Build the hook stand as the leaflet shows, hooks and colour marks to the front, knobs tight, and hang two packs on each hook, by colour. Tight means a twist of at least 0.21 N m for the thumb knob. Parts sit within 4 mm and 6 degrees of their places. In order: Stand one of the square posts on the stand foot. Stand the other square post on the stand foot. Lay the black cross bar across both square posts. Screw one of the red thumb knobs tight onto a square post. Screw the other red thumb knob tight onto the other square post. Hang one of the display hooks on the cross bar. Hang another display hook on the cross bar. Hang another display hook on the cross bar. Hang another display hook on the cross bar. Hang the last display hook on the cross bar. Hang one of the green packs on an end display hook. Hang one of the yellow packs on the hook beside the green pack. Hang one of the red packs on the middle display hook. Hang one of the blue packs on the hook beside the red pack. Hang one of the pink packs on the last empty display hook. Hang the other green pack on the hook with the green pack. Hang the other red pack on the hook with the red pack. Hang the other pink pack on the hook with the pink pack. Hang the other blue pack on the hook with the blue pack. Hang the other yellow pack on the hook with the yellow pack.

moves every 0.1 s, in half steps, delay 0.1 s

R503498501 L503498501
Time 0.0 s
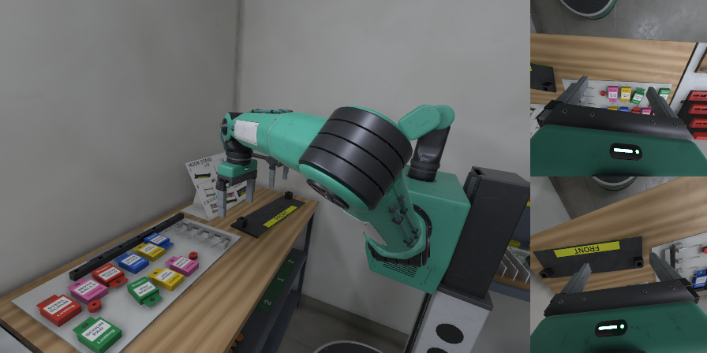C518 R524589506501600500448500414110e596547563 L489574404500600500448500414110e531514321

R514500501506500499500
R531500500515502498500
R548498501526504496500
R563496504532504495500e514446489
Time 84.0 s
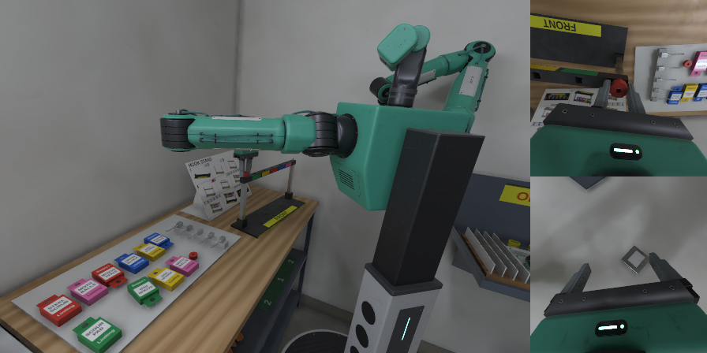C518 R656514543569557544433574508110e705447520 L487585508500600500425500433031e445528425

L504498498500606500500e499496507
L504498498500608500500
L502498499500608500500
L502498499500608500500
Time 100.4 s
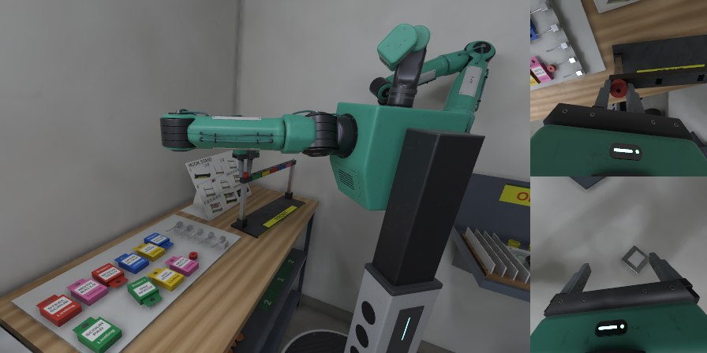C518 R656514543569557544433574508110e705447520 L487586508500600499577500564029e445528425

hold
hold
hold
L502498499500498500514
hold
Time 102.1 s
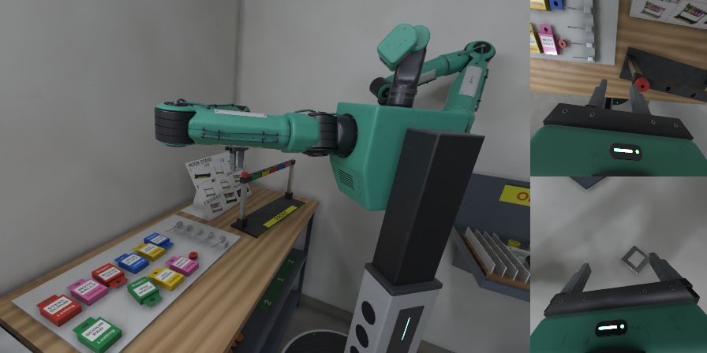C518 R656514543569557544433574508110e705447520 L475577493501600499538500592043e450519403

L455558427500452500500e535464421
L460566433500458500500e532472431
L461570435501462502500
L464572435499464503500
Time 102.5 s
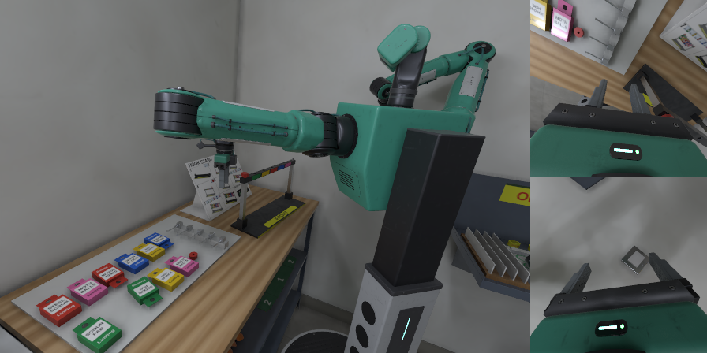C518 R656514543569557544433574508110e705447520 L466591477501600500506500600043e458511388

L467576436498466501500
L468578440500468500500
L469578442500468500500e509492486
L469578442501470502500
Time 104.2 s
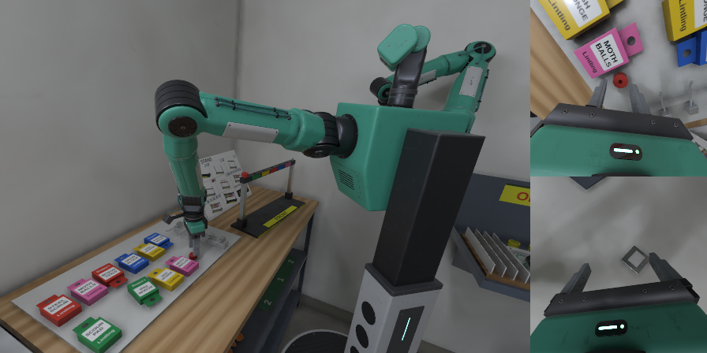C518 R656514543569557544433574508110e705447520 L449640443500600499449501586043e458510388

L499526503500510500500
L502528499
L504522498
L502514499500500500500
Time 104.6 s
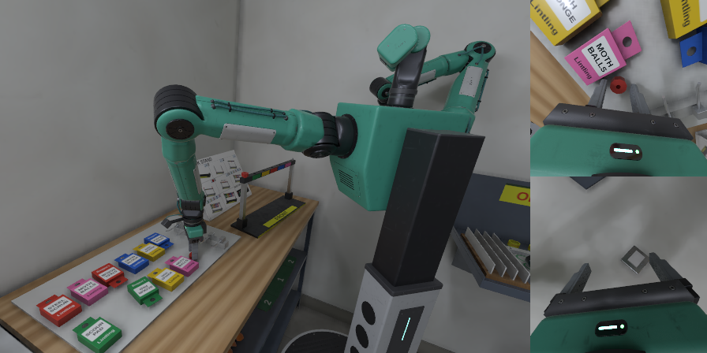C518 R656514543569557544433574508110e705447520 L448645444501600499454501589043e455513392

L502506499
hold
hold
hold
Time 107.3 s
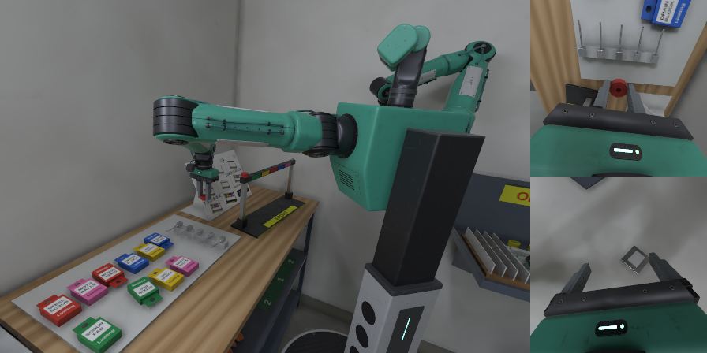C518 R656514543569557544433574508110e705447520 L449603490501600499409501542031e451519402

L533452589500464500500
L538454589500464500500
L544458588502464499500
L548462588502466499500
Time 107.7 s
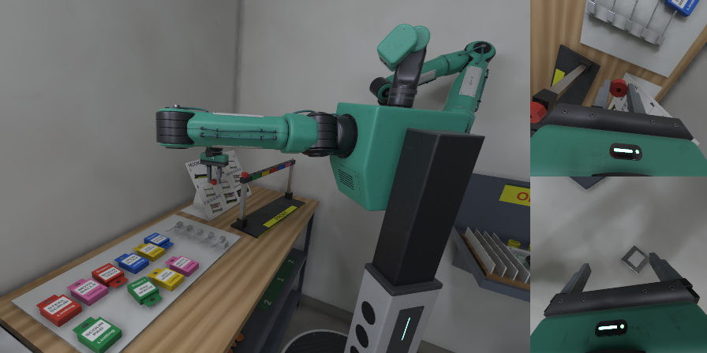C518 R656514543569557544433574508110e705447520 L455595507501600499402501519031e447524414

L552466586500466500500e489518596
L556468586500466500500
L558470585501466502500
L563476582500468500500
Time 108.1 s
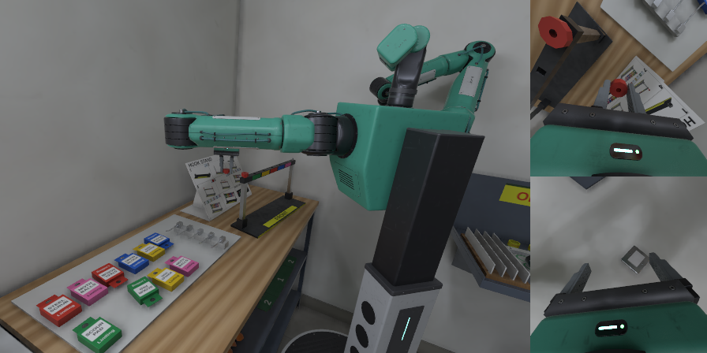C518 R656514543569557544433574508110e705447520 L467587529501600499400501490031e444529439

L567478580500470500500
L570478578500470500500
L571480576500470500500
L575482574503472501500
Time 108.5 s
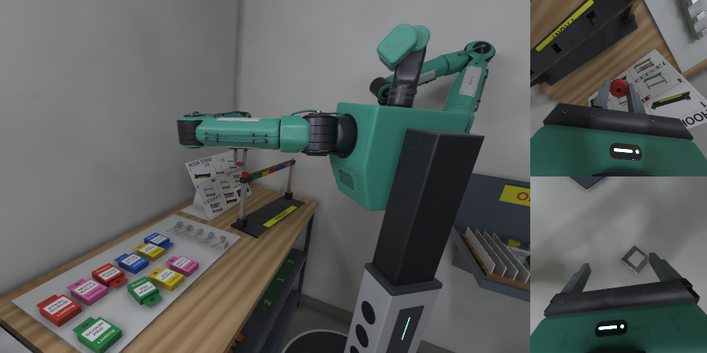C518 R656514543569557544433574508110e705447520 L481583548501600499405501468031e448532461

L577484573503472501500e533504593
L578486572500472500500e539500595
L580486571500474500500e546502596
L583488567500476500500e550504591
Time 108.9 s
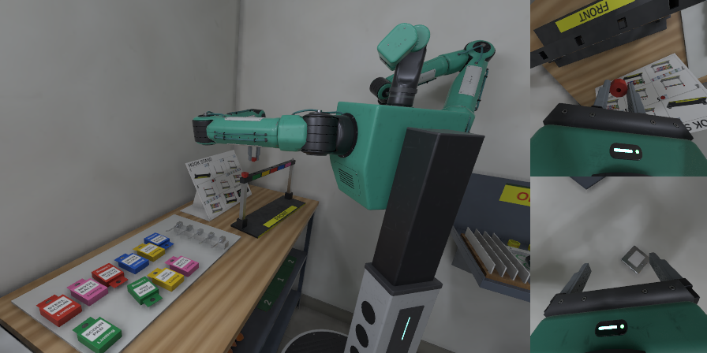C518 R656514543569557544433574508110e705447520 L497580564501600499414500449031e455533481

L584486565502476499500e552496586
L585488564500478500500
L584488562501478502500
L586488561503478501500
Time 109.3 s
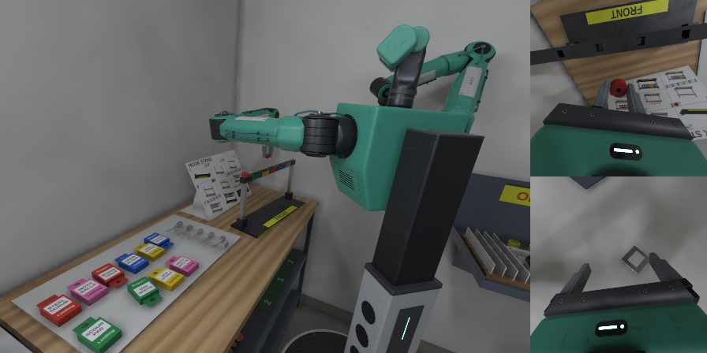C518 R656514543569557544433574508110e705447520 L515578579500600499424500435031e467532500

L588488560502478499500
L589488557502480499500
L591486556500482500500e584488569
L587486554500482500500e581482559
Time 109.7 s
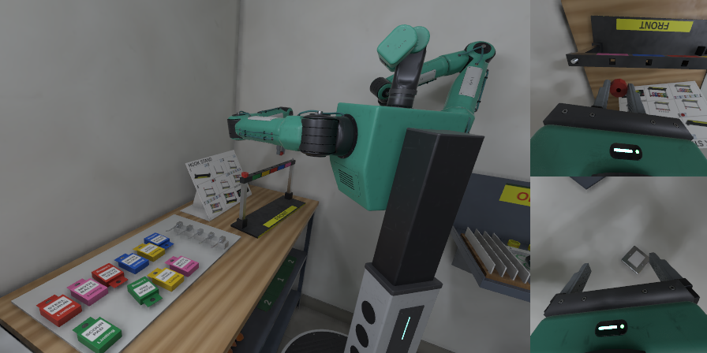C518 R656514543569557544433574508110e705447520 L532576591501600499434500425031e479532512

L581486548503482501500e580488553
L568490539503486501500
L548488527502492499500
L527494513502494499500
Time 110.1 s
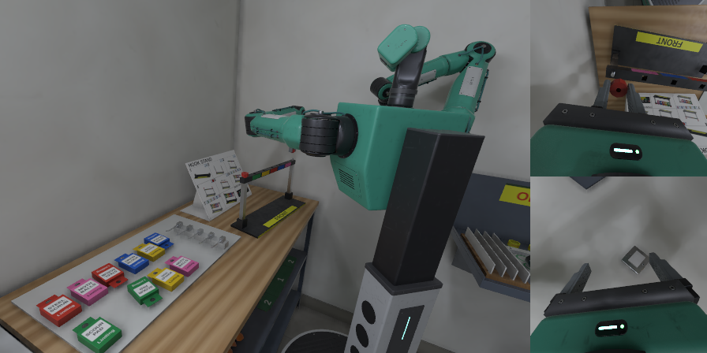C518 R657514543569557544433574508110e705447520 L548574602500600500443500418031e495529524

hold
L499498498500500500500
hold
hold
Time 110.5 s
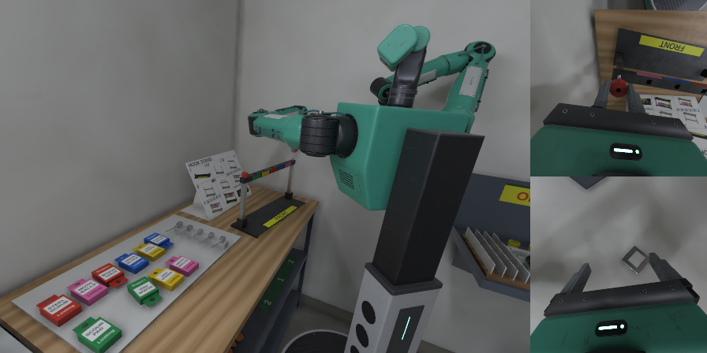C518 R656514543569557544433574508110e705447520 L550573603500600500445500417031e499529526

L499512498
L495526498
L495532498
L495530498
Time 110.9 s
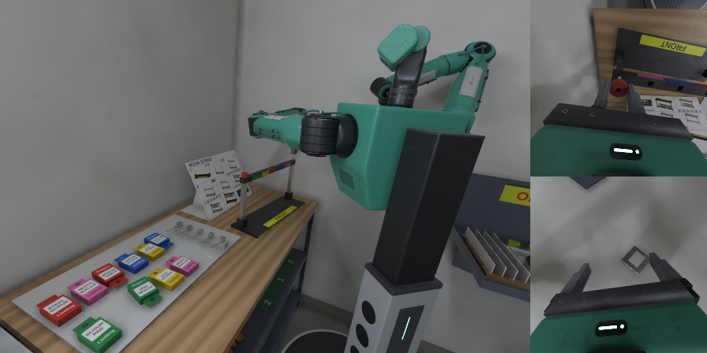C518 R657514543569557544433574508110e705447520 L550578604500600500445500417031e499532525

L498524496
L498518496
L500514496
L500512496
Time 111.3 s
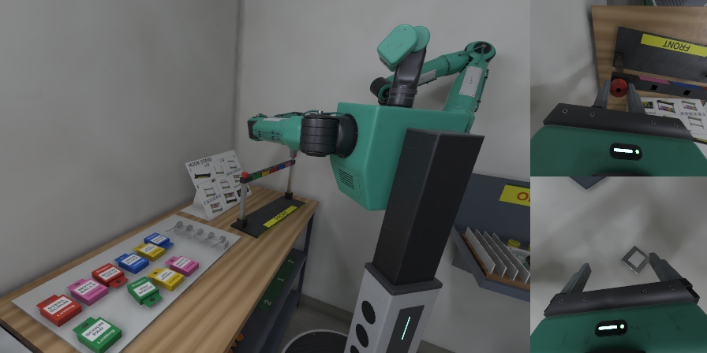C518 R657514543569557544433574508110e705447520 L549583604500600500445500417031e498534525

L499506498
L499502498
hold
hold
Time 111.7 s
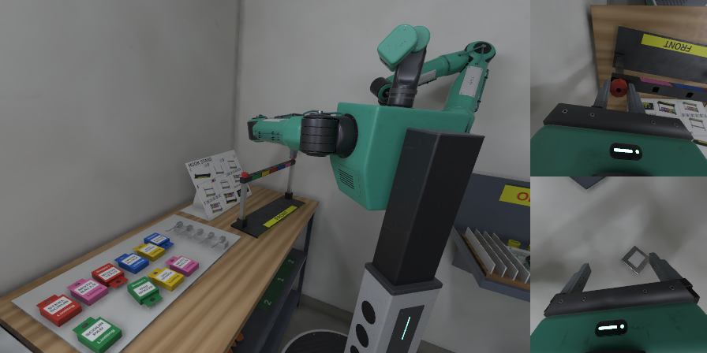C518 R657514543569557544433574508110e705447520 L549584604500600500445500417031e498535525

hold
hold
L495498496
hold
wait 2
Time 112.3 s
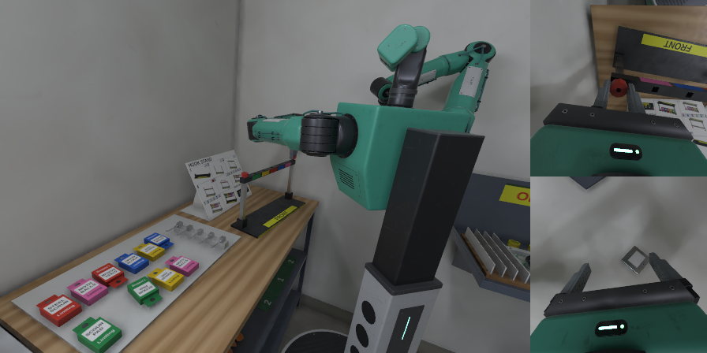C518 R657514543569557544433574508110e705447520 L549584603501600500445500417031e498535525

L498498496500544500505e504494503
L498498496501588502500
L498498496501602502500
L498498496501604502500e504492503
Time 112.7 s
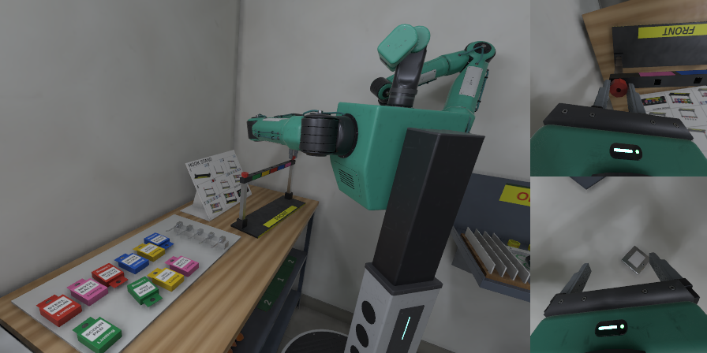C518 R657514543569557544433574508110e705447520 L549584603501600500415501447031e498534525

L498498496501604502500
L498498496501604502500
L498498496501604502500e507494505
L498498496501606502500
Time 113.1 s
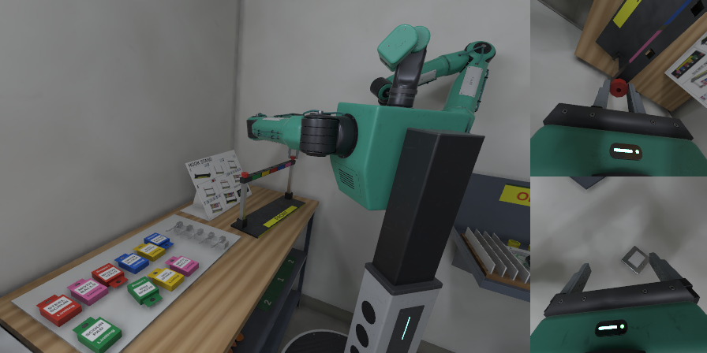C518 R657514543569557544433574508110e705447520 L549584603501600500402501522031e497533525

L498498496501604502500
L498498496501604502500e504488503
L498498496502606504500
L498498496501606502500
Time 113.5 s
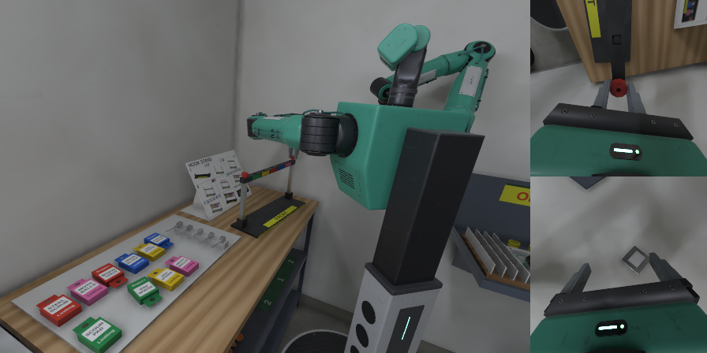C518 R657514543569557544433574508110e705447520 L549584603501600500446501584031e497531525

L498498496501604502500
L498498496503604501500e504496503
L498498496503604501500
L498498496501604502500
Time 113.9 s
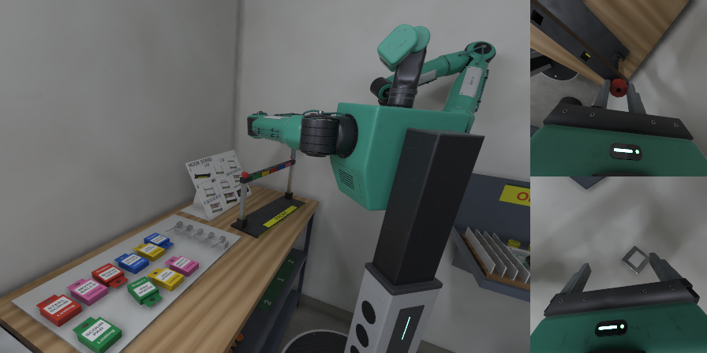C518 R657514543569557544433574508110e705447520 L549584603501600500522500598031e497531525

L498498496501606502500e503494501
L498498496502606499500
L498498496500604500500
L498498496501596502500
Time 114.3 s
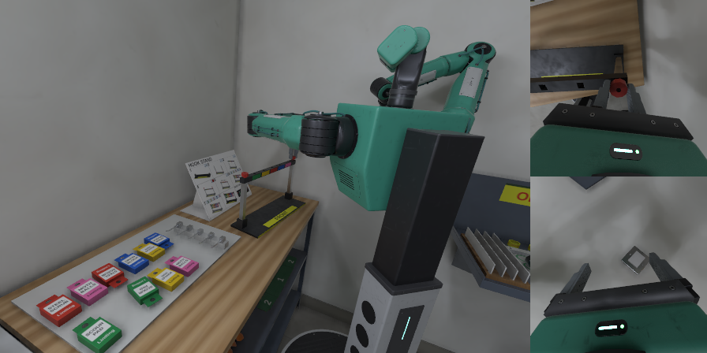C518 R657514543569557544433574508110e705448519 L549584603501600500585500553031e497530525

L498498496500560500500
L498498496500522500500e506496503
hold
hold
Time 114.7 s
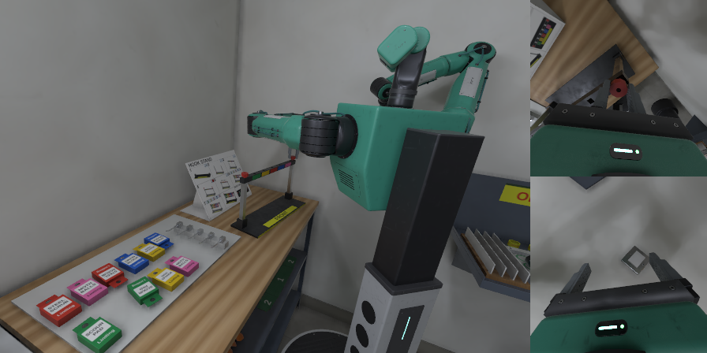C518 R657514543569557544433574508110e705447520 L549584603501600500598500519031e497530525

L498498496500500500510
hold
hold
hold
hold
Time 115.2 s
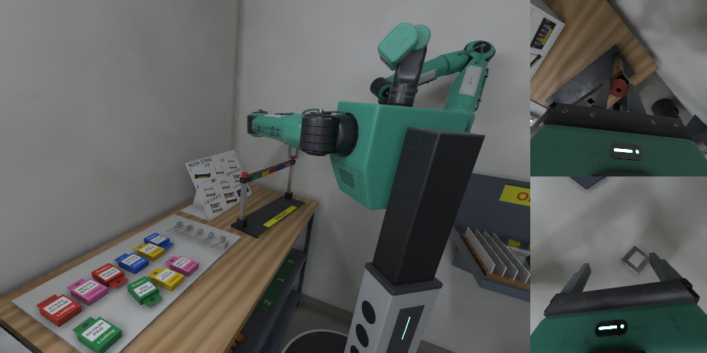C518 R657514543569557544433574508110e705446520 L549584603501600500598499519031e497530525

hold
L501498497500498500500
L502498499500484500500
L501500502500466500500
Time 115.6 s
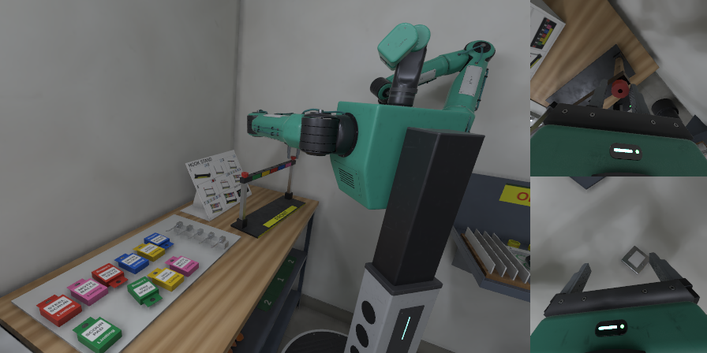C518 R657514543569557544433574508110e705446520 L549584603501600500598500521041e497530525

L500500500500436500500
L501498497500408500500e503500501
L500498496500396500500
L498496496500394500500
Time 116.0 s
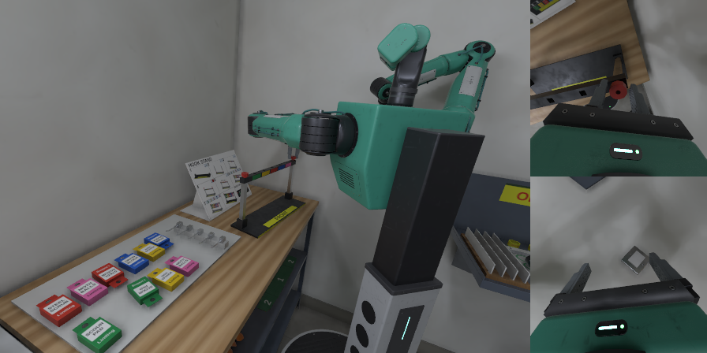C518 R657514543569557544433574508110e705447520 L549585604500600500579500561041e498530525

L499496498500392500500
L499498498499394498500e506502503
L501500497499394498500
L500498496498394501500
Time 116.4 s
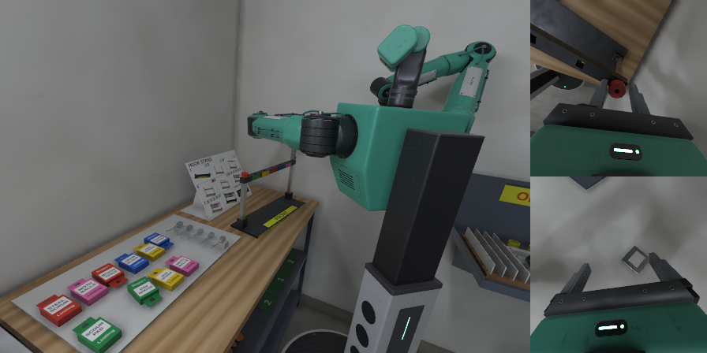C518 R657514543569557544433574508110e705447520 L549584604500600500512500599041e498531525

L500500496498394501500
L499498498500394500500e506502503
L499498498499394498500
L499496498499394498500
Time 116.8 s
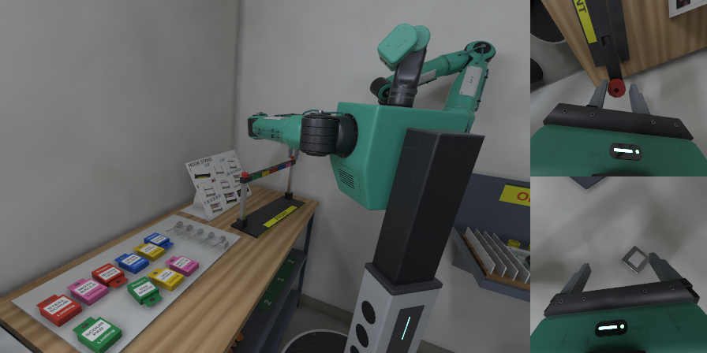C518 R657514543569557544433574508110e705446520 L549584604500600500429500571041e498532525

L500500496500392500500e503504501
L500498496500394500500
L498496496500394500500
L499498498500394500500
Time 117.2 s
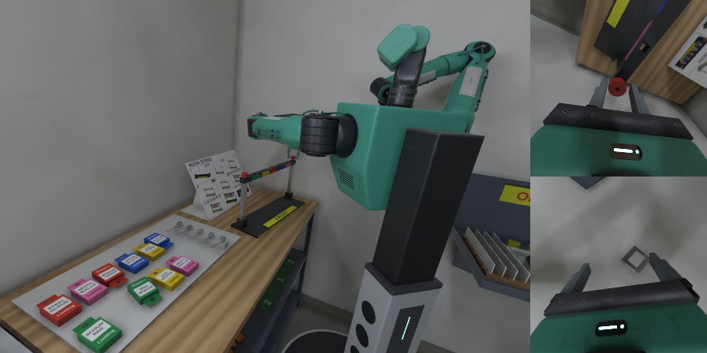C518 R657514543569557544433574508110e705447520 L549584604500600500400500498041e498533525

L501498497500394500500e505504502
L501498497499394498500
L499498498499392498500
L498500496500392500500e506506503
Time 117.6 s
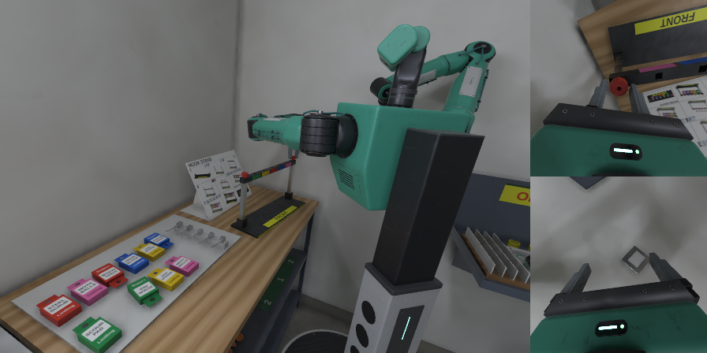C518 R657514543569557544433574508110e705447520 L549584604500600500425500434041e498534525

L500498496500394500500
L501496497500394500500
L501498497499394498500e504508500
L499498498499400498500
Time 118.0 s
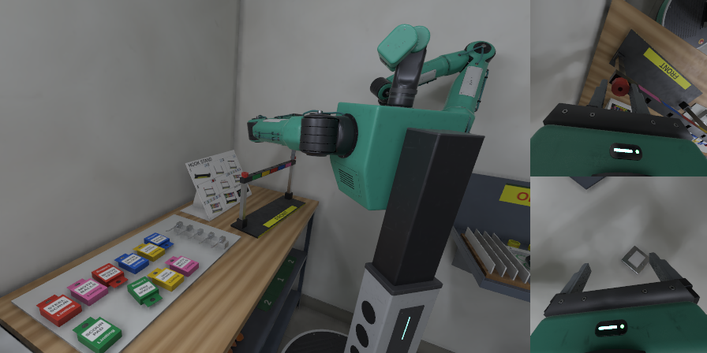C518 R657514543569557544433574508110e705447520 L549584604500600500495500400041e499536525

L498498496500430500500
L500500496500464500500
L501498497500486500500
hold
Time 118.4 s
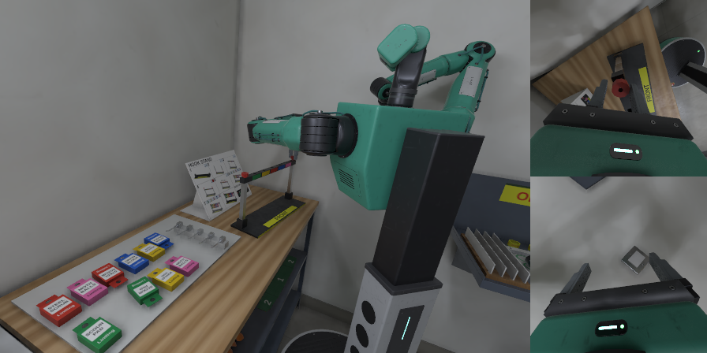C518 R657514543569557544433574508110e705447520 L549584604501600500548500412041e499537525

hold
L498498496500500500485
hold
hold
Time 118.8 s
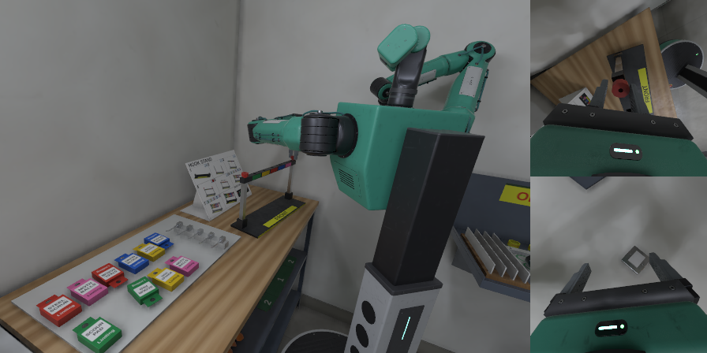C518 R657514543569557544433574508110e705447520 L549584604501600500548499412030e499537525

hold
L501498497500508500500
L501498497501544502500
L501500497503582501500e501490502
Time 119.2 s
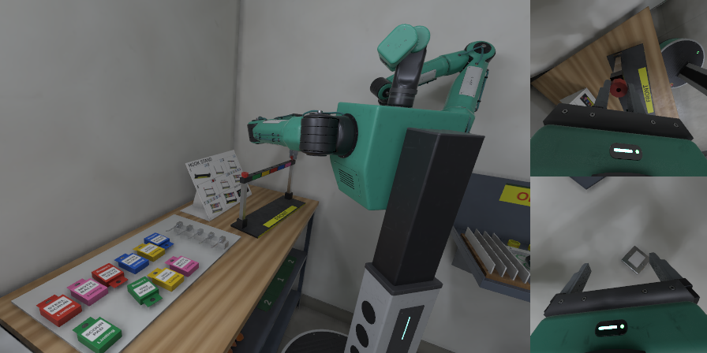C518 R657514543569557544433574508110e705447520 L549584604500600500543500409030e499537525

L499500498502598499500
L498498496500602500500
L498498496500602500500
L499498498500602500500e504492503
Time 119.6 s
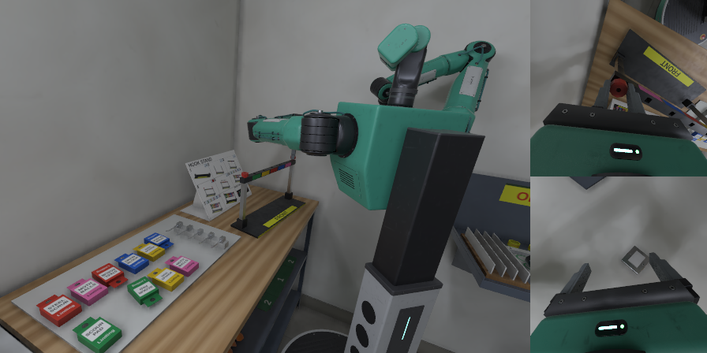C518 R657514543569557544433574508110e705447520 L549584604501600500462500408030e498535525

L499498498501602502500
L498498496501604502500
L498498496501604502500e504492503
L498500496501602502500
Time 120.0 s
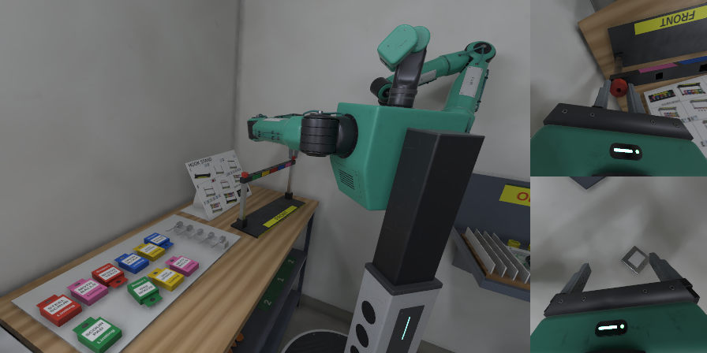C518 R657514543569557544433574508110e705447520 L549584604501600500408501461030e498534525

L498500496501602502500
L498498496501604502500e504492503
L497498499501604502500
L497500499501602502500
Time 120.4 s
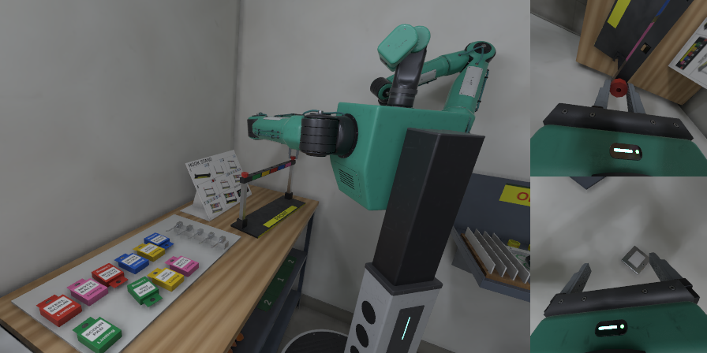C518 R657514543569557544433574508110e705447520 L549584604501600500407501536030e498532525

L499500498501602502500
L498498496503604501500e505496504
L499498498503604501500
L499498498503602501500e505494504
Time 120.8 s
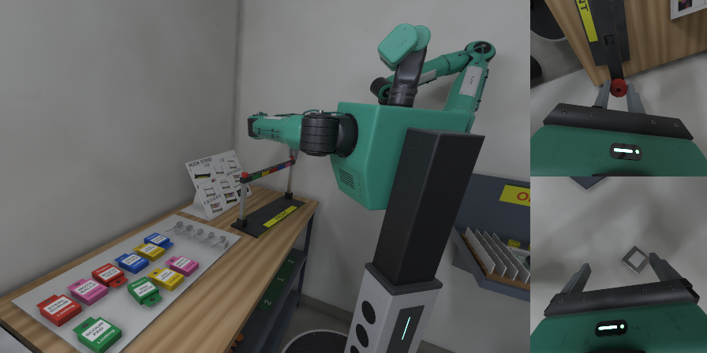C518 R657514543569557544433574508110e705447520 L549584604501600500450501586030e498532525

L499500498503604501500
L499500498503602501500
L499500498501602502500e506494503
L499500498500602500500
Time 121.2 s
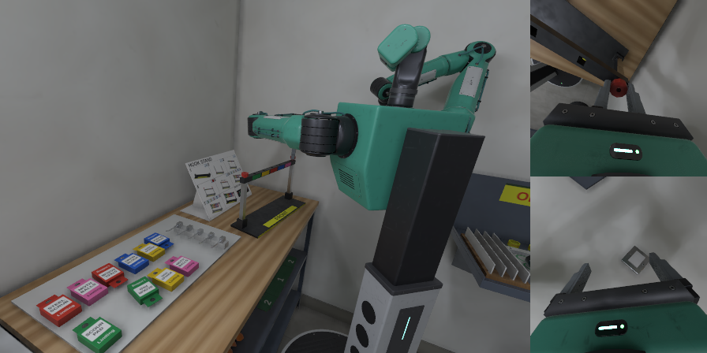C518 R657514543569557544433574508110e705447520 L549585604500600500534500594030e498531525

L498498496500604500500
L500498496502602499500e501494502
L500498496503602501500
L498498496501596502500
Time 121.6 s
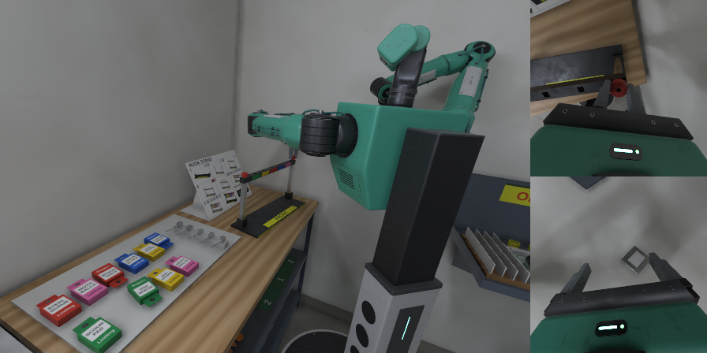C518 R657514543569557544433574508110e705447520 L549585604501600500585499552030e498530525

L499498498500560500500
L499498498500522500500
hold
hold
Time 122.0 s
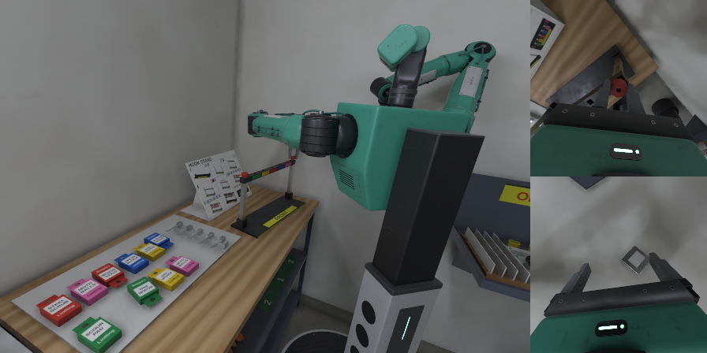C518 R657514543569557544433574508110e705447520 L549585604501600500598499518030e498530525

L499498498501500502511
hold
hold
hold
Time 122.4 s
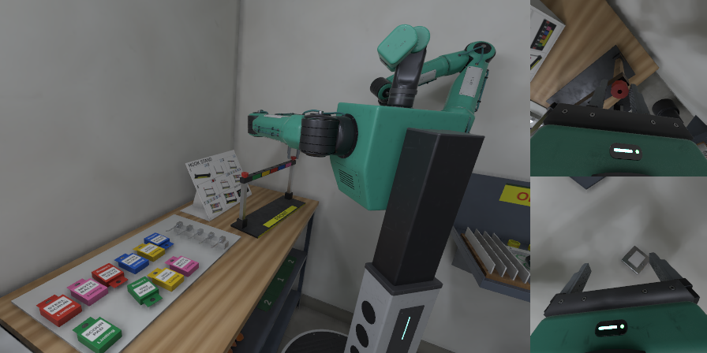C518 R657514543569557544433574508110e705447520 L549585604500600500598500518041e498530525

L500498496500492500500
L500498496500456500500
L498500496499418498500e503504501
L499498498499400498500
